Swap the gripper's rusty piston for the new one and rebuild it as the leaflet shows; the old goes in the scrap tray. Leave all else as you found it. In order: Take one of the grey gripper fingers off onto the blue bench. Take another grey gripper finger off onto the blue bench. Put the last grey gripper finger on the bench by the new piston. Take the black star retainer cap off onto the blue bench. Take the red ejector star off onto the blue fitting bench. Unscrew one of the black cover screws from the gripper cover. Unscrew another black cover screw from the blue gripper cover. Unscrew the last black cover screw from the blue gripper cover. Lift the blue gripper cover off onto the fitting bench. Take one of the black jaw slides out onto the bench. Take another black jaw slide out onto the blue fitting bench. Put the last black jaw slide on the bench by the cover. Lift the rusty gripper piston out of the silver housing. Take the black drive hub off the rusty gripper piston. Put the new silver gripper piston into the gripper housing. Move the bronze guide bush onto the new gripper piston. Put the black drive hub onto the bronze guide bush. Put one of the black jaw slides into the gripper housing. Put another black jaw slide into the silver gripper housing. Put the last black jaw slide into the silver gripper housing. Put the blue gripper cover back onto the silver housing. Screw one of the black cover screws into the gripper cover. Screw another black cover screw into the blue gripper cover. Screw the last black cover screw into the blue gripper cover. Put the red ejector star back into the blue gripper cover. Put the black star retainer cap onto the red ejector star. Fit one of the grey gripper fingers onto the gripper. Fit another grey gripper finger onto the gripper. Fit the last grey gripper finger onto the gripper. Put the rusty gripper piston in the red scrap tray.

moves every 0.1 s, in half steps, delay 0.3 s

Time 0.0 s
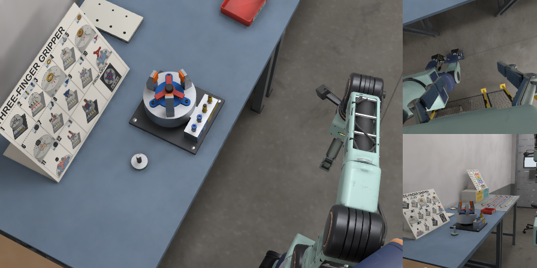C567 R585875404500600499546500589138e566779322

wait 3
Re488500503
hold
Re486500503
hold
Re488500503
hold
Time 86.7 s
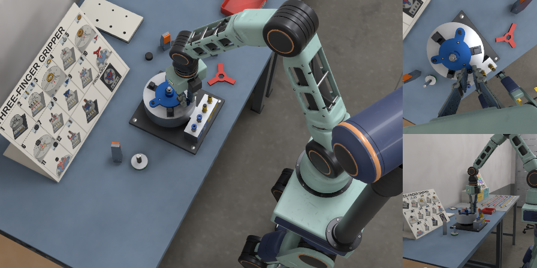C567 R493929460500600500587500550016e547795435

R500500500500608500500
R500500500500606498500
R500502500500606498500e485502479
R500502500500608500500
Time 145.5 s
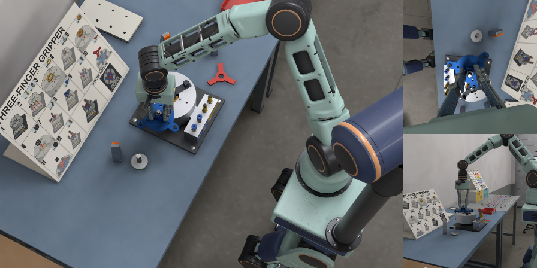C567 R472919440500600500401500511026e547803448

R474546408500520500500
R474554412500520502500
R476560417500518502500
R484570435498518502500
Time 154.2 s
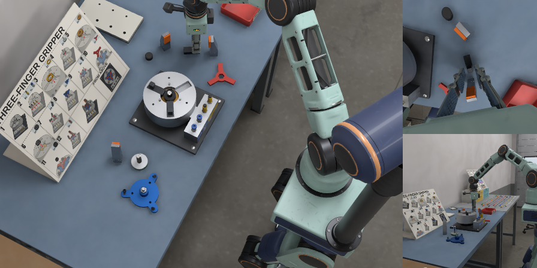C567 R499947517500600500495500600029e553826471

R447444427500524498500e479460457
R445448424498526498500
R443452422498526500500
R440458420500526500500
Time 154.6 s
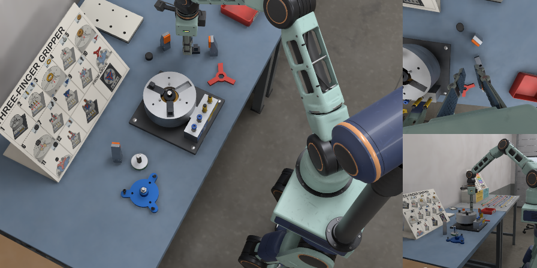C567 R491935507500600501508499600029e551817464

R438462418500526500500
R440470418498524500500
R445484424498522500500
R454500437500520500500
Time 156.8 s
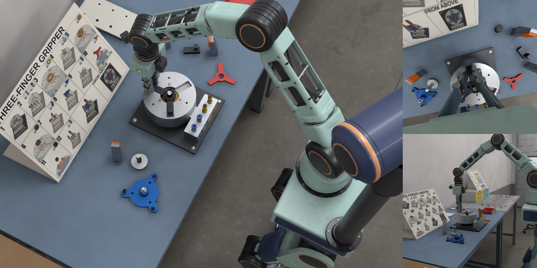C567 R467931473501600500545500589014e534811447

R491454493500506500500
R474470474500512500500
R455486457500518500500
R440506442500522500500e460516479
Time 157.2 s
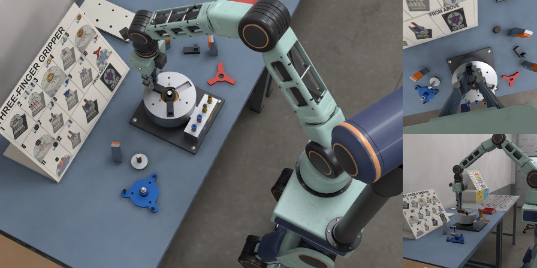C567 R467925473501600500546500589014e536808445

R433520434500526500500e450524477
R433534432502526500500e446532476
R438544438502526502500e446536474
R444560444500528502500
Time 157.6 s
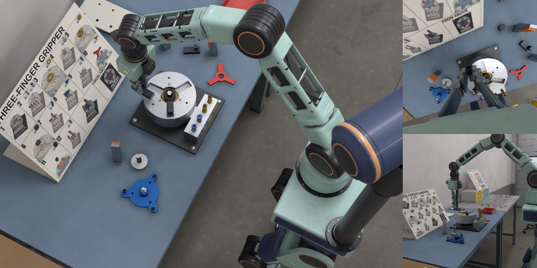C567 R458922465501600500556500583014e531809441

R453570455500528502500
R470580470500526502500
R483582483500522502500
R494568494500516502500
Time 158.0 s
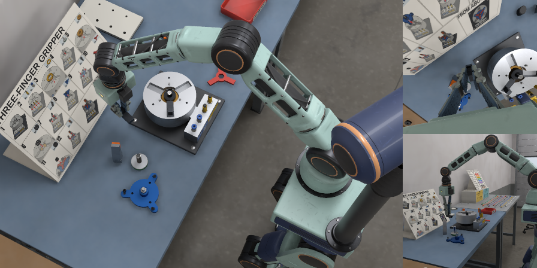C567 R445931451501600500572499569014e519817435

R500550498500510500500
R502530500
R500518500500502500500
hold
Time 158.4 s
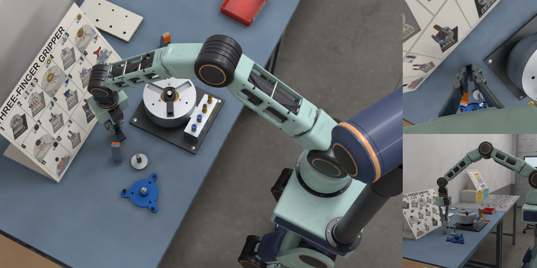C567 R440948446501600500582499557014e510827433

hold
hold
R500502500500500500514
hold
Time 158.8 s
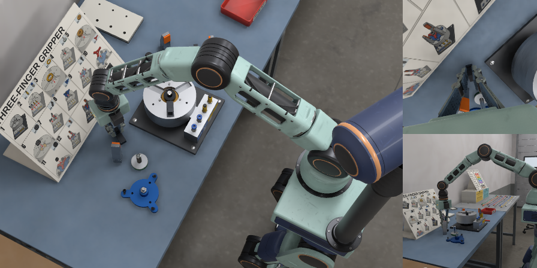C567 R440952446501600500584499555014e509829433

hold
hold
R502498500
R502482500
R502460502
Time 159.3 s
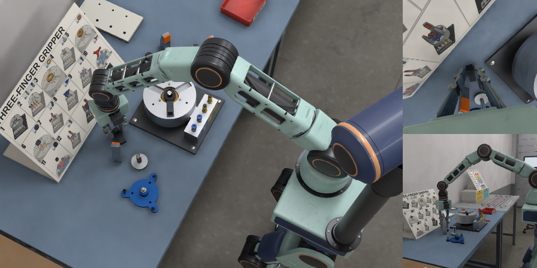C567 R440953446501600500584499554028e509829433

R510440501500508500500
R526430502500518500500
R549426507500524500500
R569426511500528500500
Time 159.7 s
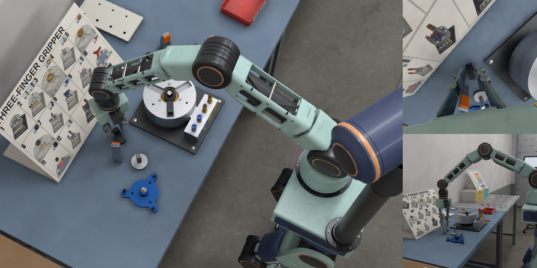C567 R441948446501600500584499555028e510827432

R583434512500530500500
R589442512498530498500
R593452512498530498500e570438491
R595462514500530498500e567446489
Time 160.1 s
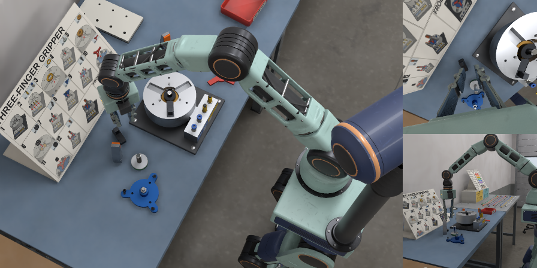C567 R450933448500600501592500540028e520812430

R587480512500526498500
R571502509498522498500
R545528507498516498500
R522544504500510496500
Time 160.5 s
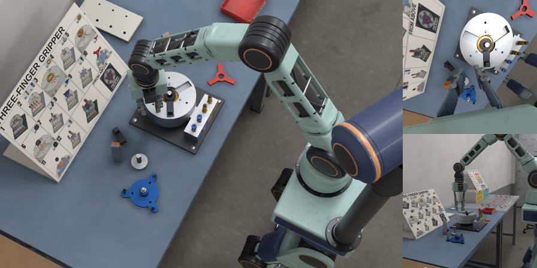C567 R470922451499600501598500518028e536798427

R508544501
R500534500
R500516500
R500504500
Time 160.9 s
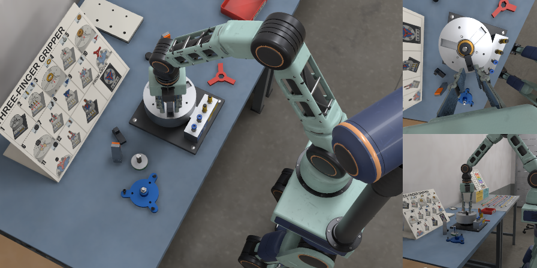C567 R481926452500600500600500506028e539796427

hold
R500500500500500502472
hold
R500500500500500500500
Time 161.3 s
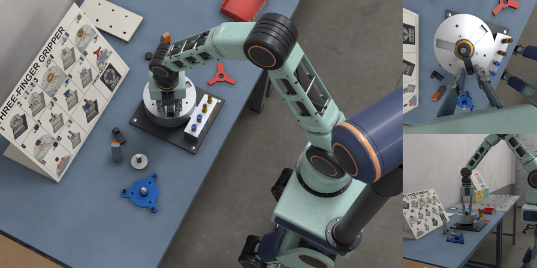C567 R481931452501600500600499506028e537797428

hold
hold
hold
hold
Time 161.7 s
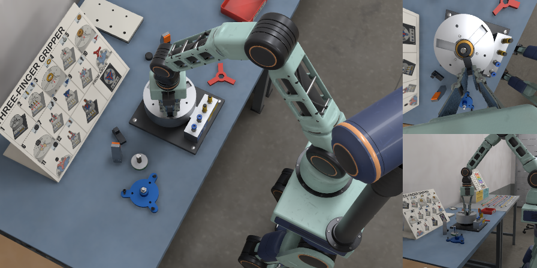C567 R481931452500600500600500506014e537797428

hold
R500482500
R500462498
R500450494
R497454484
R491470457
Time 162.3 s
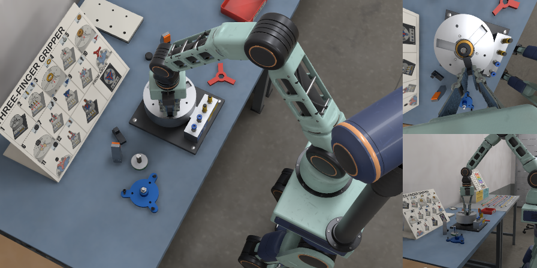C567 R481930452501600500600499506014e538797428

R487490427
R486516411
R484538409
R486562419
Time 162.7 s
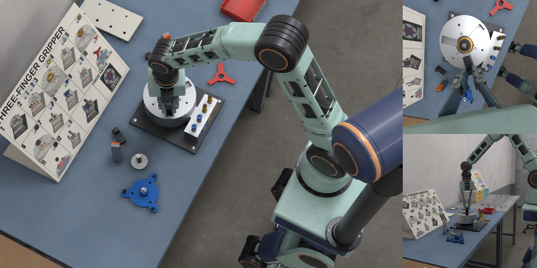C567 R480921448500600500600500505014e542793423

R490576437
R495590462
R497592484
R500580494
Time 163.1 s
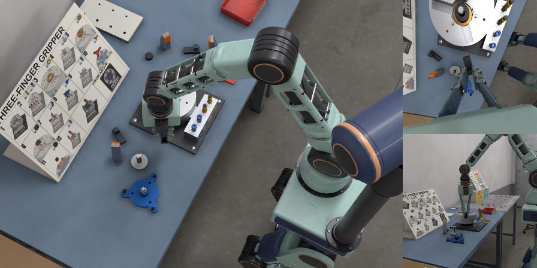C567 R477928429501600501600499506014e536794417

R500556500
R500534500
R500518500e491512509
R500506500
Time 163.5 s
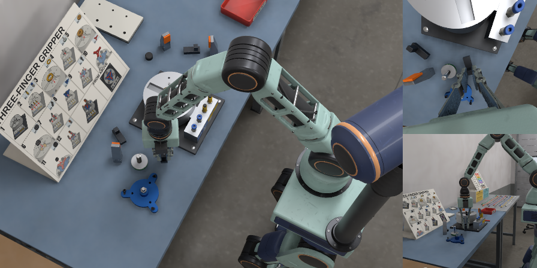C567 R476947424501600500600499506014e524803418

hold
hold
R500500500
hold
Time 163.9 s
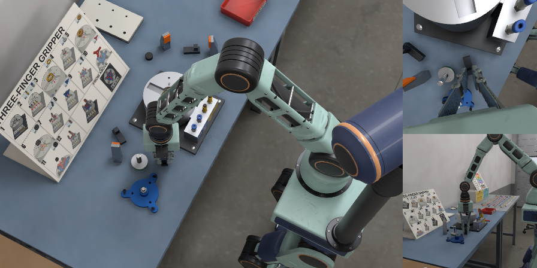C567 R476952424501600500600499506014e521806419

hold
hold
R500500500500500500515
hold
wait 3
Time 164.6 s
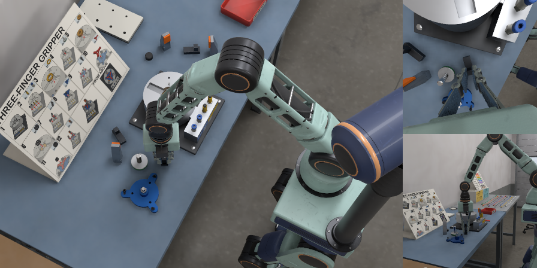C567 R476952424501600500600499506016e521806419

hold
R500494500
R500480500
R500458504
R501436512
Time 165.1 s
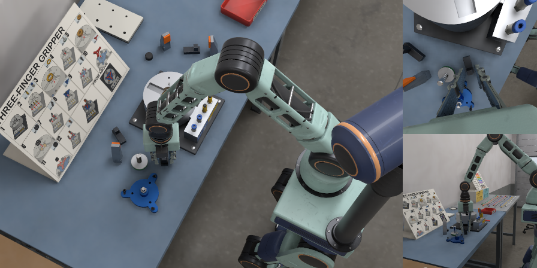C567 R476952424501600500600499506029e521806419

R502424526
R505422550
R507430570
R508442586
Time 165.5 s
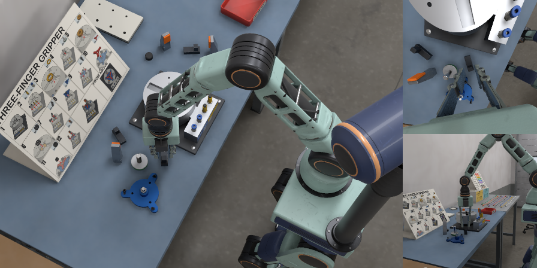C567 R476941425500600500600500506029e527801418

R508456594
R509468600
R509478600
R510490594
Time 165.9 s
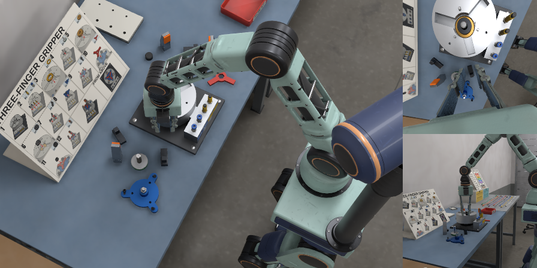C567 R478927441500600500600500506029e537795422

R507506578
R505524550
R502534524e490518525
R501532508
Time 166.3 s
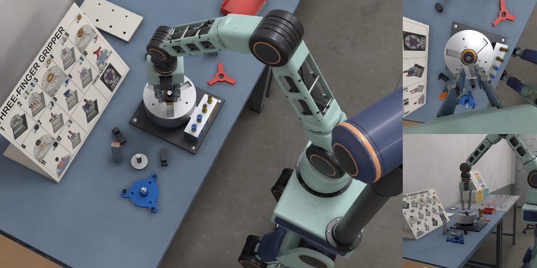C567 R480923462501600499600499506029e540796430

R500526502
hold
hold
hold
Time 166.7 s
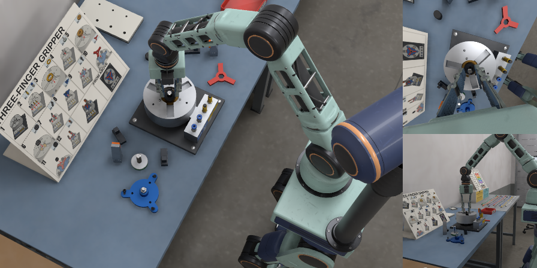C567 R480930467501600500600499506029e538800435

R502500500500500500471
hold
R500500500
hold
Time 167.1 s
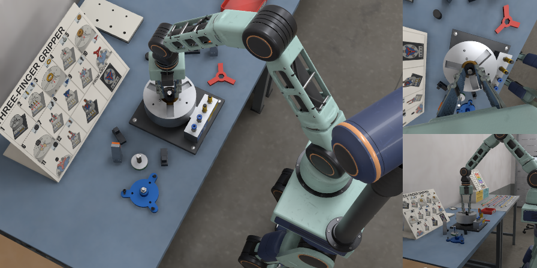C567 R480931466501600500600499506029e537801436

hold
hold
hold
hold
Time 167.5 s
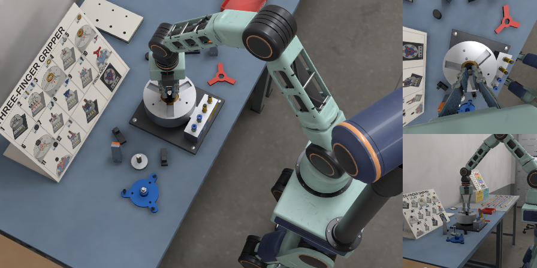C567 R480931466501600500600499506013e537801436

R500482500
R498462500
R500442500
R500432502
R503432508
R509440515
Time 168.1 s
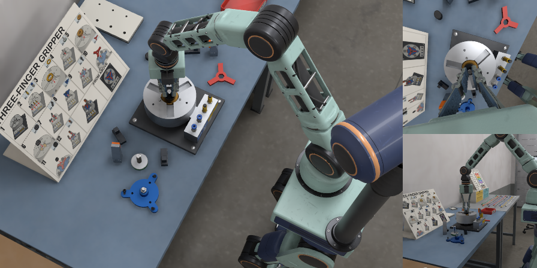C567 R480927466501600500600499506013e538799434

R523460539
R536478562
R545500579
R550518583
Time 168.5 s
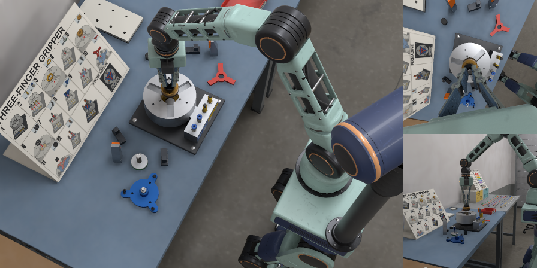C567 R481914468501600500600499506013e544795431

R548536581
R545550577
R539566566e500536554
R529576550e496540552
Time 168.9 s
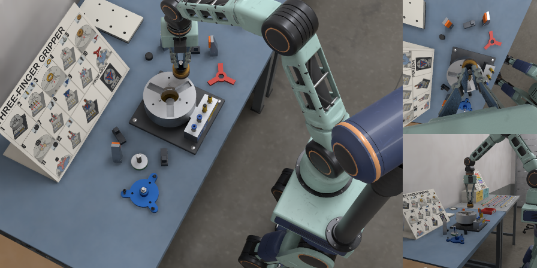C567 R490913483501600499600499506013e547796437

R518586529e485542545
R507586512
R502572502
R500550498
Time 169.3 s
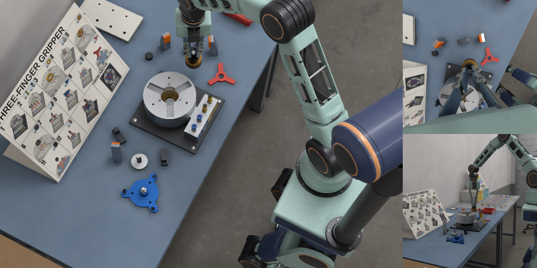C567 R498927498501600499600499506013e547803448

R500530498
R500516498
R500504500
hold
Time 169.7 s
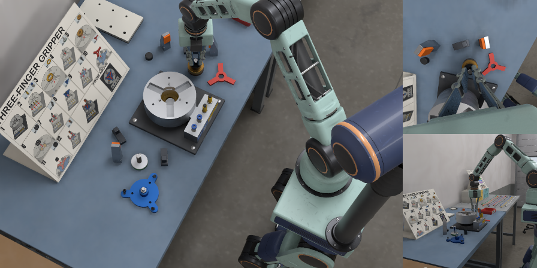C567 R499943499501600500600499506013e542811454

hold
R500498500
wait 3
R500500500500500500535
hold
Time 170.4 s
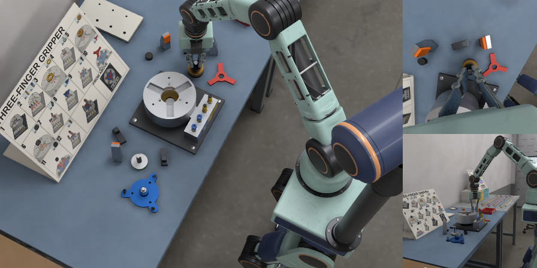C567 R499945499501600500600499506013e542812455

hold
hold
hold
hold
R500504500
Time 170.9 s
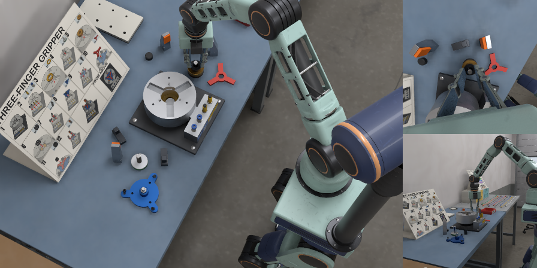C567 R499945499501600500600499506033e542812455

R500510500
R500512500500500500460
R500508500500500500460
R500502500500500500460
